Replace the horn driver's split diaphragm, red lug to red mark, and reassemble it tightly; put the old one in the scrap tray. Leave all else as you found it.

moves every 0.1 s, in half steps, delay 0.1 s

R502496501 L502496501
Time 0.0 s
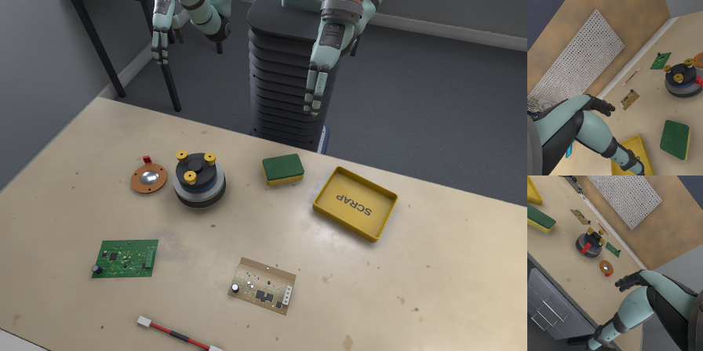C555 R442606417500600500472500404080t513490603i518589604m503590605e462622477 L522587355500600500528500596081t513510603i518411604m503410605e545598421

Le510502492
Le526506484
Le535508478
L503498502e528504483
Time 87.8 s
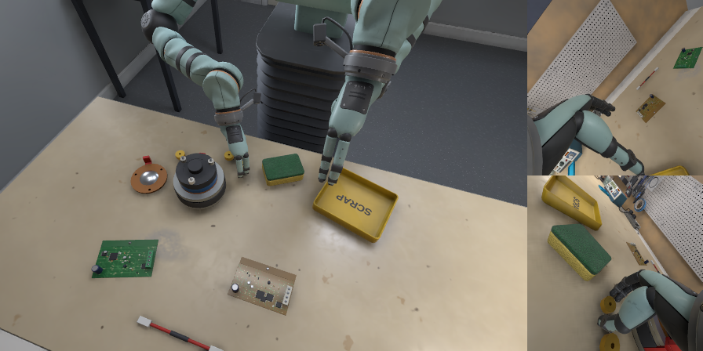C555 R485648359500600500523500403035t513516604i518564606m503563605e431603437 L525587319500600500532500595081t513510603i518411604m503410605e556599381

hold
R502488501
R502468501500498500500
R502444501500494500500
R502420501500486500500
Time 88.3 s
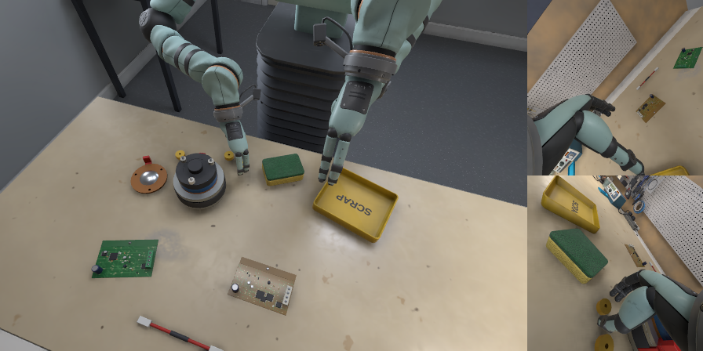C555 R485644359500600500524500403035t513516604i518564606m503563605e430602437 L525587319500600500532500595081t513510603i518411604m503410605e556599381

R495406497500480500500
R485402490500476500500
R465418476500474500500
R437450457500474500500
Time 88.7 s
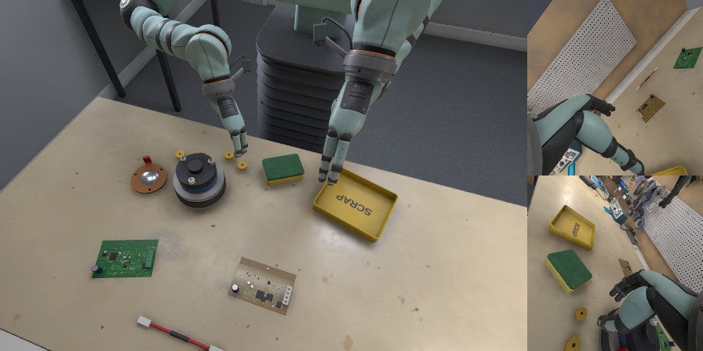C555 R483624357500600500539500408035t513516604i518564606m503563605e424591432 L525587319500600500532500595081t513510603i518411604m503410605e556599381

R422476447500476500500
R421490446500478500500e493478488
R434498455500482500500
R457502471499488502500
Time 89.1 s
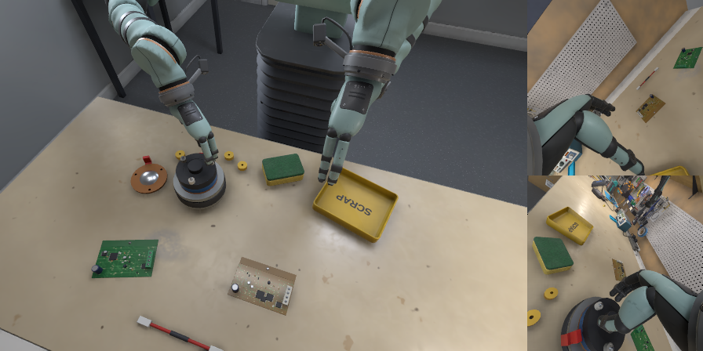C555 R466620346501600500555500416035t513516604i518564606m503563605e419582429 L525587319500600500532500595081t513510603i518411604m503410605e556599381

R478504485499494502500
R493500496
hold
hold
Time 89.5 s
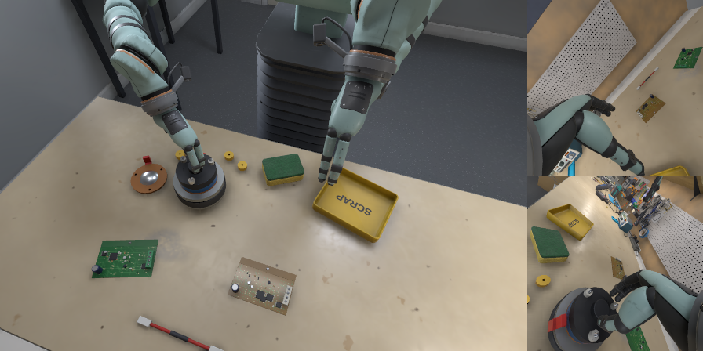C555 R462621342500600500558500419035t513516604i518564606m503563605e419581428 L525587319500600500532500595081t513510603i518411604m503410605e556599381

hold
hold
R502512501
R502524501
R502526501
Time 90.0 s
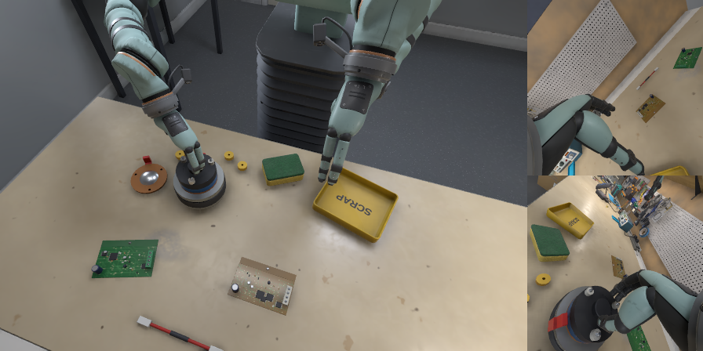C555 R462623342500600500558500419035t513516604i518564606m503563605e420582428 L525587319500600500532500595081t513510603i518411604m503410605e556599381

R502520501
R502510501
hold
hold
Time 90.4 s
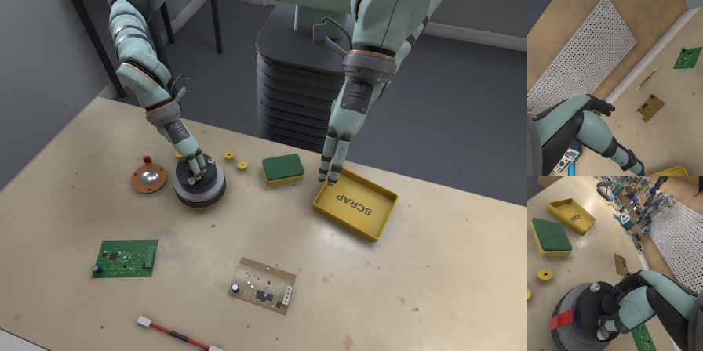C555 R461627342500600500558500419035t513516604i518564606m503563605e421584428 L525587319500600500532500595081t513510603i518411604m503410605e556599381

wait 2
Rt500506500i500494500m500494500
R503496502t500510500m500489500
Rt500505500i500493500m500492500
Rt500499500i500498500m500495500
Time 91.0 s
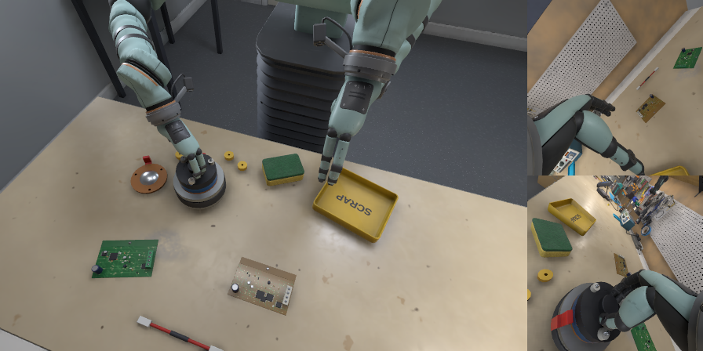C555 R462627342500600500558500419027t513519605i518560606m503558606e421584428 L525587319500600500532500595081t513510603i518411604m503410605e556599381

Rt501507498i500493498m500498498
Rt501517496i500489497m500497498
Rt502523493i499486495m500495497
hold
Ri499486496m501493498
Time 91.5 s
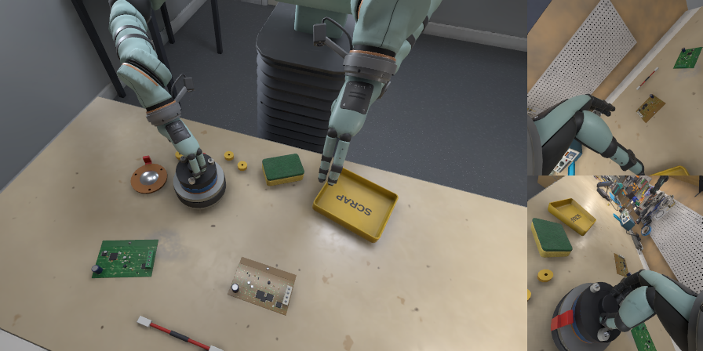C555 R462627342500600500558500419025t513520604i518558606m503557605e421584428 L525587319500600500532500595081t513510603i518411604m503410605e556599381

hold
hold
hold
R502494501
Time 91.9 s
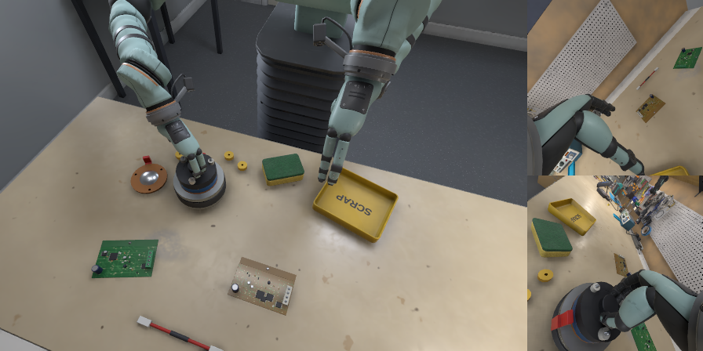C555 R462627342500600500558500419024t513521604i518559605m504557605e421584428 L525587319500600500532500595081t513510603i518411604m503410605e555599381

R502492501
R503490502
R503488502
R502488501
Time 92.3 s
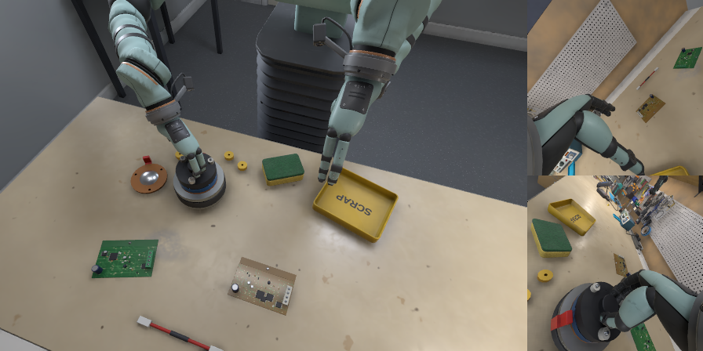C555 R462627342500600500558500419024t513521604i518559605m504557605e421584428 L525587319500600500532500595081t513510603i518411604m503410605e555599381

hold
hold
R503494502
hold
hold
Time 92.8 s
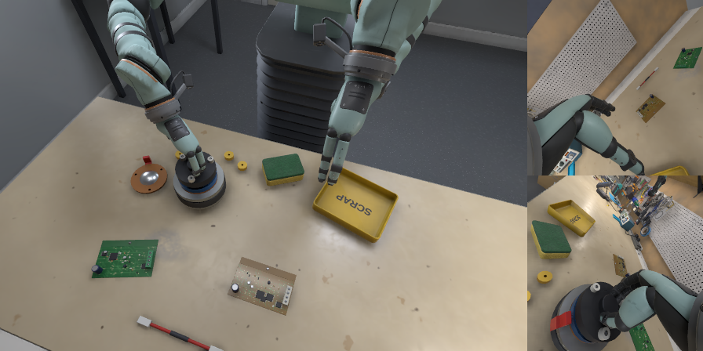C555 R462626342500600500558500419024t513521604i518559605m504557605e420583428 L525587319500600500532500595081t513510603i518411604m503410605e556599381

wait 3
R503496499
hold
hold
R503486502
R503478502
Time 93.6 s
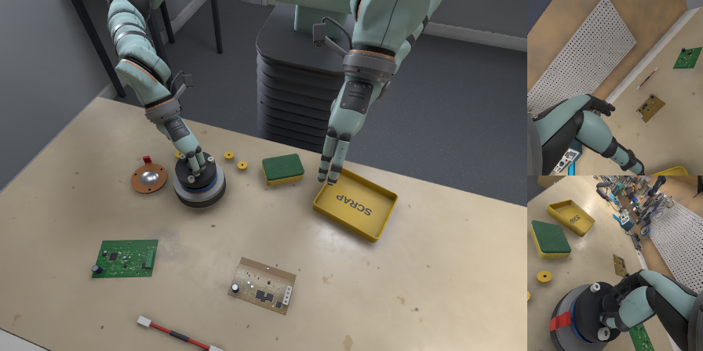C555 R462626342500600500558500419024t513521604i518559605m504557605e421583428 L525587319500600500532500595081t513510603i518411604m503410605e555599381

R503476502
R503476502
R502476501
R503476499
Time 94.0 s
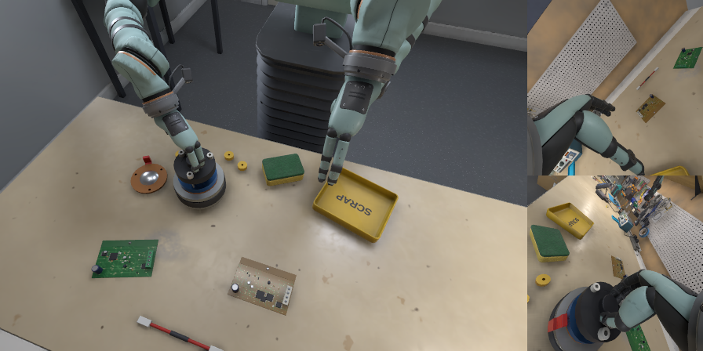C555 R462621342500600500558500419024t513521604i518559605m504557605e419581428 L525587319500600500532500595081t513510603i518411604m503410605e555599381

R504476501
R503474502
R501466503
R498458506 L501498503
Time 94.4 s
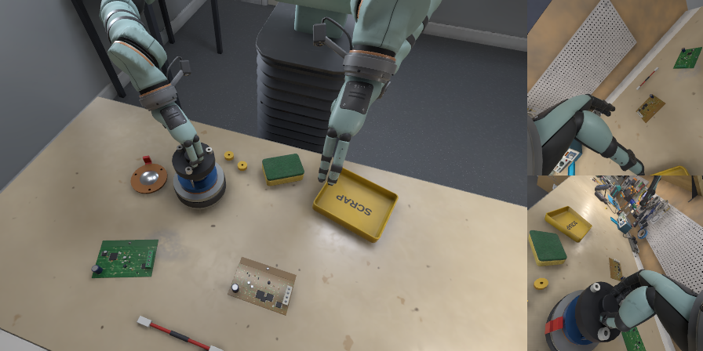C555 R462617342500600500558500419024t513521604i518559605m504557605e419579427 L525587319500600500532500595081t513510603i518411604m503410605e556599381

R484462528 L484506509500502500500e513504495
R467472552 L465516515500506500500e526508491
R455484566 L445526523499510502500e537508484
R452492571 L427534530499512502500e543504476
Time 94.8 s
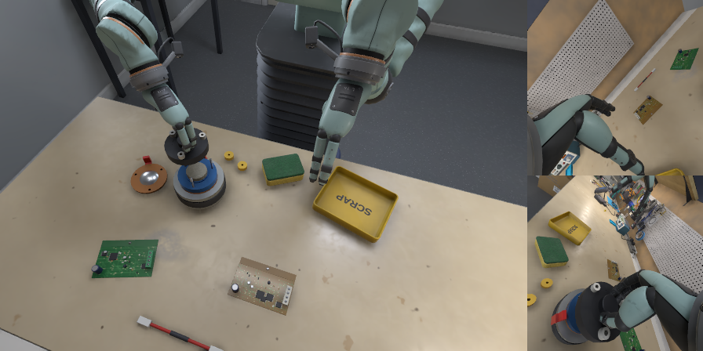C555 R458610348500600500558500419024t513521604i518559605m504557605e414574432 L521589321501600500534500594081t513510603i518411604m503410605e558600380

R450496570 L420542533499514502500e542494466
R450498570 L418544531501514503500e537484463
R452498571 L417544533501514503500e525472459
R452498571 L416542535501514503500e514462459
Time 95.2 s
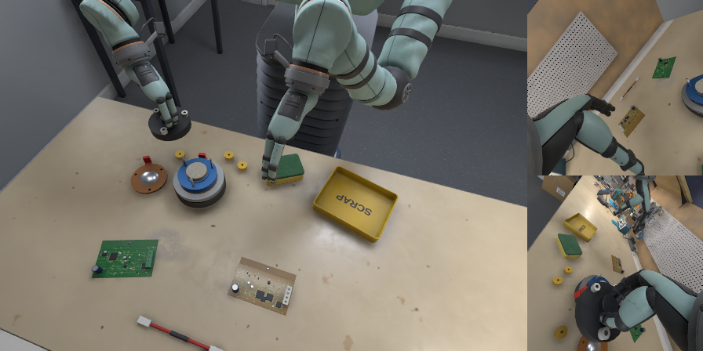C555 R447609363500600500558500419024t513521604i518559605m504557605e407570449 L503598327501600499543500591081t513510603i518411604m503410605e566600374

R452504571 L417542533501516503500e500456461
R454514568 L417542533501516503500e486450467
R464538553 L417542533501514503500e474450475
R476562535 L418542531501514503500e456462494
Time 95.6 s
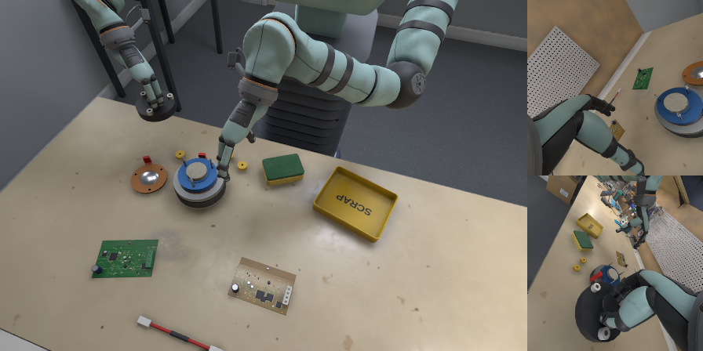C555 R436611378500600500558499419024t513521604i518559605m504557605e404563467 L485609334501600499552500585081t513510603i518411604m503410605e566591367

R490576518 L419540530501514503500
R501580506 L425536529499512504500
R503580502 L443526524499510504500
R503574502 L463514516499508502500
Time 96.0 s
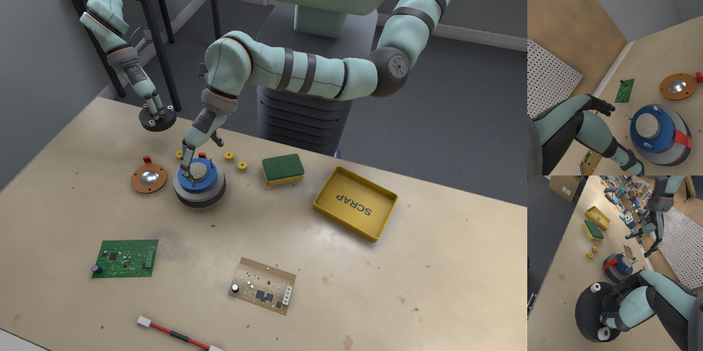C555 R432628382500600500558500419024t513521604i518559605m504557605e406571471 L467619340500600499560501580081t513510603i518411604m503410605e555585368

R503556502 L483504508
R503538502 L497498505
R504524501
R503516499
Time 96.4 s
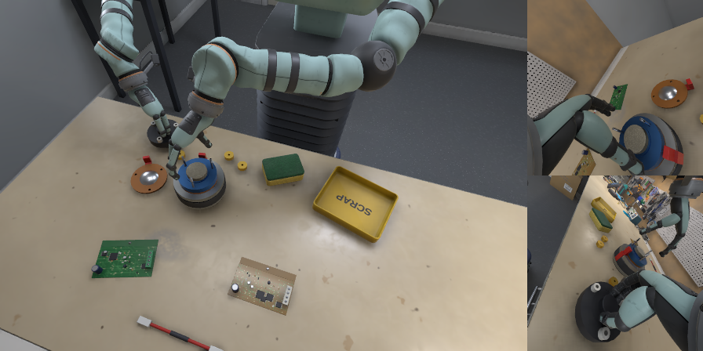C555 R432641383500600500558500419024t513521604i518559605m504557605e409580470 L461621342500600499563501578081t513510603i518411604m503410605e551584371

R502508501
hold
hold
hold
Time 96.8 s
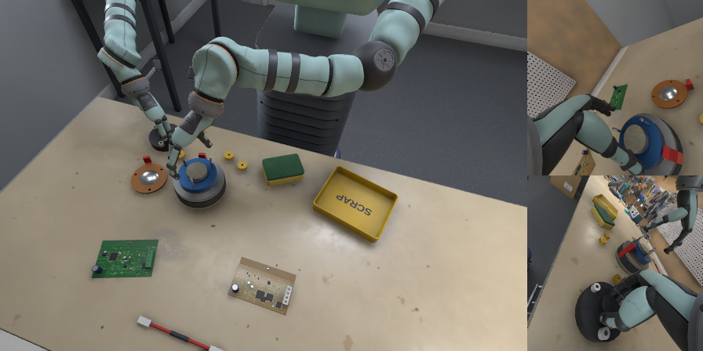C555 R432644383500600500558500419024t513521604i518559605m504557605e410582470 L461621342500600499563501578081t513510603i518411604m503410605e551584371

hold
hold
L506494502
hold
L503494502
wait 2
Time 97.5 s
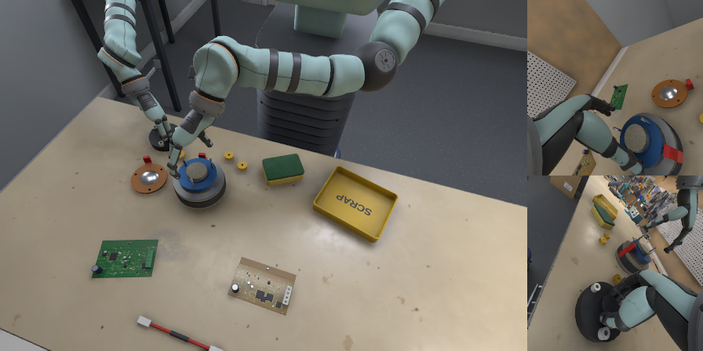C555 R433644383500600500558500419024t513521604i518559605m504557605e410581470 L462621343500600499563501578081t513510603i518411604m503410605e551584370

hold
Lt500502499i500497499m500499500
Lt500508496i500491495m500494497
Lt499514492i500481489m500489494
Lt498517488i500483488m500483488
Lt499514490m500487491
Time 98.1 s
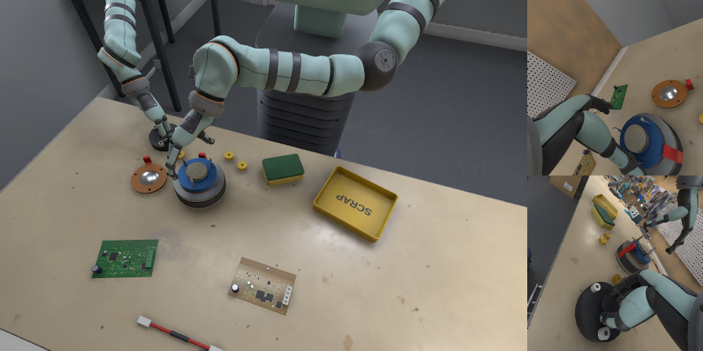C555 R432644383500600500558500419024t513521604i518559605m504557605e410581470 L462621343500600499563501578081t512520598i518401599m503403602e551584370

Lt500508492i500492492m500491492
Lt500504496i500496495m500494495
Lt501502498i500498498
Rt502517495i499487496m500493497 Lt501499501i500503503m500501502
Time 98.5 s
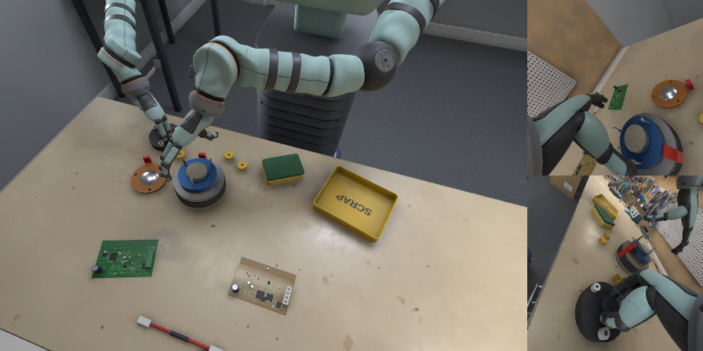C555 R432644383500600500558500419024t513521604i518559605m504557605e410581470 L462621343500600499563501578081t512531589i518390590m503391592e551584370

Rt501507499i500495499m500497499 L503506502t501494506i500509507m500508507
Rt500499500i500501500m500501500 L503518502t500489509i500513510m500512509
Rt500499500 L502526501t500489508i500510507m500512508
Rt500499500i500502500m500502500 L503528499t500492505i500506504m500506504
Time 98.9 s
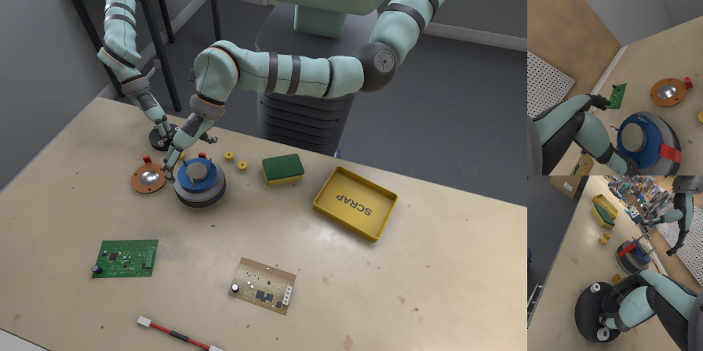C555 R432644383500600500558500419027t513519605i518560606m504558605e410581470 L462624343500600499563501578081t512524596i518399598m503399598e551585371

R502486501t500499500i500502500m500503500 L504526501t500495502i500504502m500504502
R502474501t500496500i500505500m500505500 L503526502t500496502i500503501m500501500
R503468502i500504500m500505500e496492502 L503526502t500490504i500514505m500508502
R503470502t500497500i500502500 L503526502t500504498i500501501m500501501
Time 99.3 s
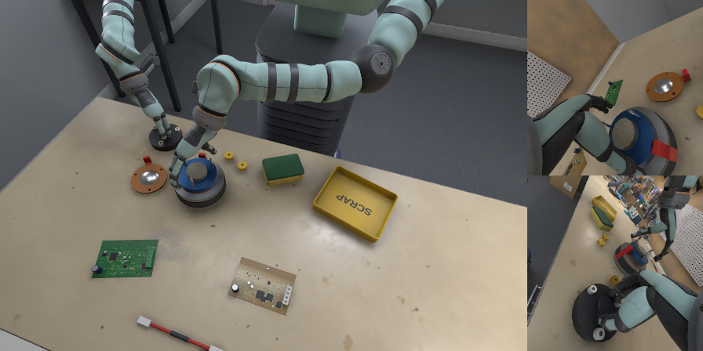C555 R432641383500600500558500419033t513516605i518563606m504562605e410580470 L462630343500600499563501578081t513517600i518405601m503404601e551587372

R502480501t500499500 L502524501t500501499e497498501
Ri499499500 L502520501t500486503i500507502m500504501e497492498
L503512499t500503499i500497499m500498500e498494499
Lt500502499m500498499e499496502
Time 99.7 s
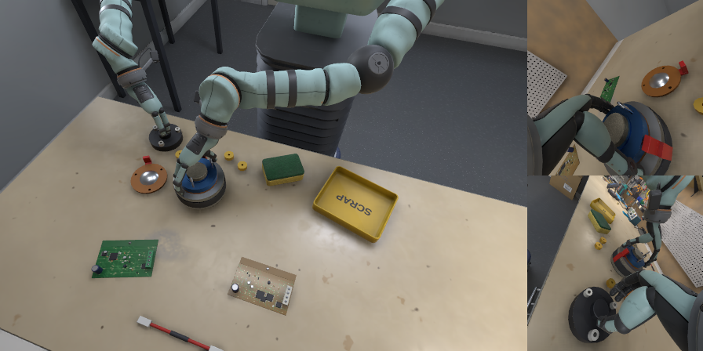C555 R432638383500600500558500419037t513515605i518564606m504564605e409579471 L462636343500600499563501578081t512510602i518411603m503408603e551587373

Lt501507497i500493497
L503496502t500502499
Li500500499
hold
hold
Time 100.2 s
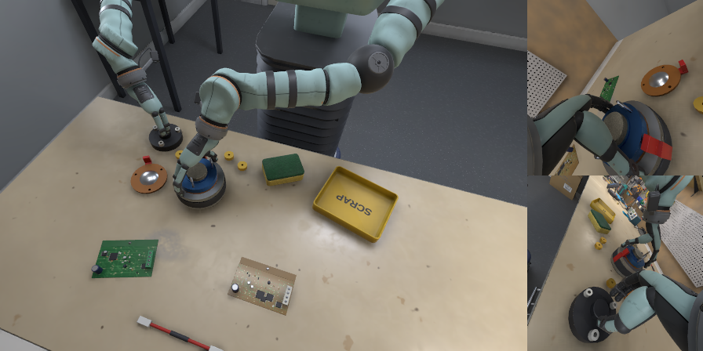C555 R432638383500600500558500419037t513514605i517564606m504564605e409579471 L462636342500600499563501578081t513516600i518405601m503404602e551587373

hold
Ri500501500
Rt500496501i500506501m500493497
Rt500487501i498515501m500479484
Rt500480500i496521499m501476471
Rt500479498i496519497m502482465
Rm502491473
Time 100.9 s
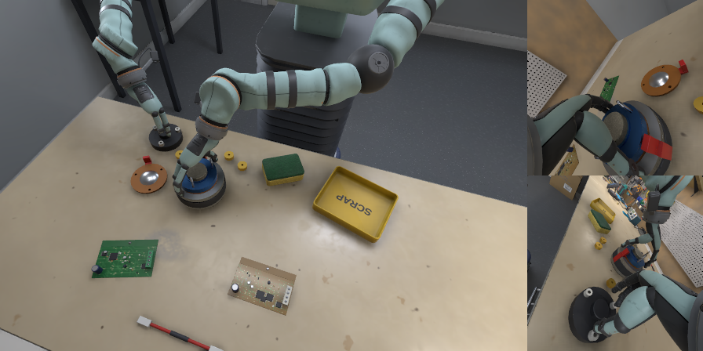C555 R432638383500600500558500419045t513504606i516577607m504545591e409579471 L462636342500600499563501578081t513516600i518405600m503404602e551587373

Rm501496488
Rm500498494
Rm500500497
hold
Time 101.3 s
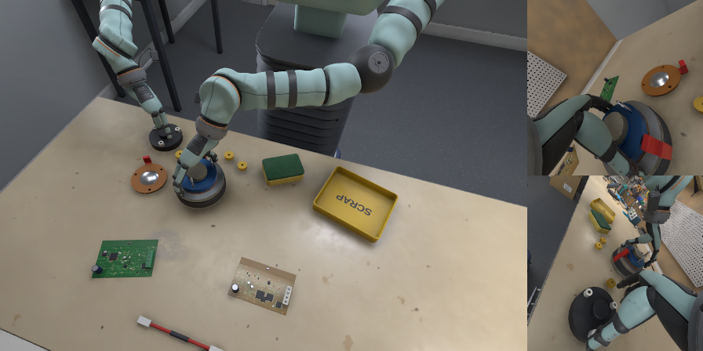C555 R432638383500600500558500419060t513490603i513589604m505536565e409579471 L462636342500600499563501578081t513516600i518405600m503404602e551587373

Rt500502501i499493502 Lt500499501m500502501
Rt500507501i499487501m500500499 Lt500493504i500505504m500507504
Rt500511501i500484501 Lt500489505i500509505m500512504
Rt500512501i500488500 Lt500488503i500510504m500512502
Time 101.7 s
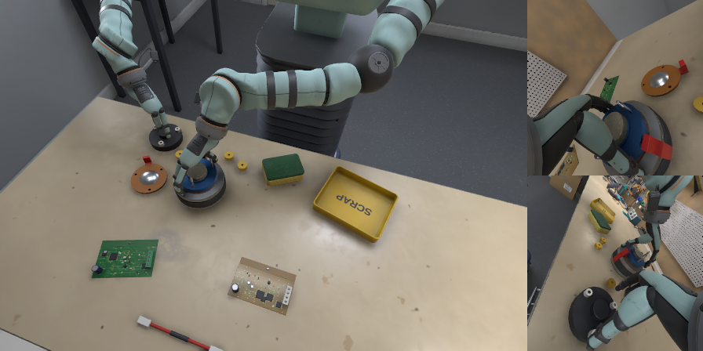C555 R432638383500600500558500419053t513492604i512579605m505537563e409579471 L462636342500600499563501578081t512514602i518407602m503408604e551587373

Ri500489500 Lt500495501i500510502m500511500
Rt500507499i500487500 Lt500495501i500503501m500501500
Rt500504498i500488500 Lt500482504i500508503m500504501
Rt500507499 Lt501468504i499516504m500508501
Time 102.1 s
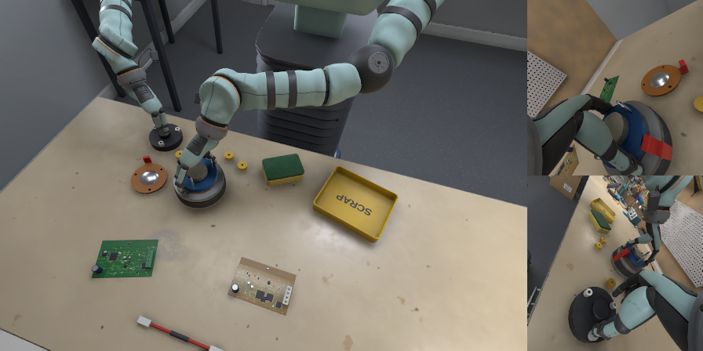C555 R432638383500600500558500419033t513505605i513564605m505537562e409579471 L462636342499600499563501578081t512511603i518412604m503414605e551587373

Rt500510500i500495500 Lt501464503i499522504m500512501
Rt500511500i500496500
Rt500511500 Li499523504
Rt500502499i500496499
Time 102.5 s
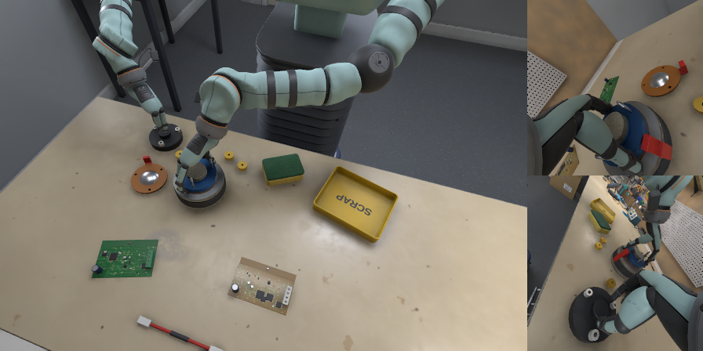C555 R432638383500600500558500419019t513515605i513558605m505536562e409579471 L462636343499600499563501578081t512509604i518411604m503413605e551587373

Rt501511498i502487497m500500498
Rt500503500i500501500m500500501
Rt500507499i500495499m499500500
Rt501516495i502488495m500500498
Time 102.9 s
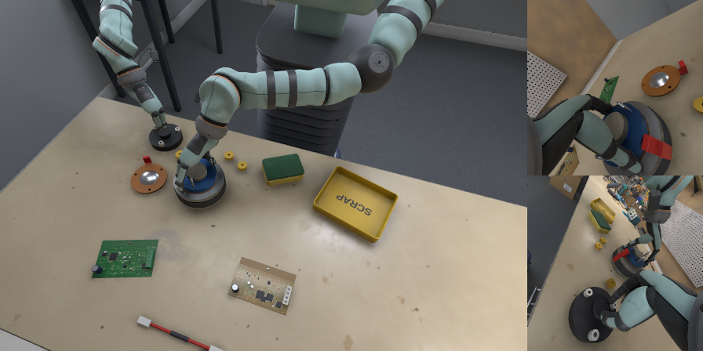C555 R432638383500600500558500419009t513522604i514552604m505536562e409579471 L462636343500600499563501578081t512509604i518411604m503413605e551587373

Rt499499501i499504501m500500501
Ri499508502m500500501
Rt499491503
hold
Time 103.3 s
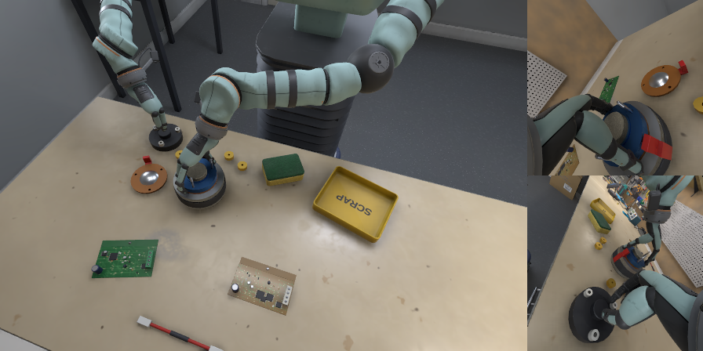C555 R432638383500600500558500419008t512524604i513554605m505536562e409579471 L462636343500600499563501578081t512509604i518411604m503413605e551587373

L502498501
L502492501
L502484501
L502478501
L503474502
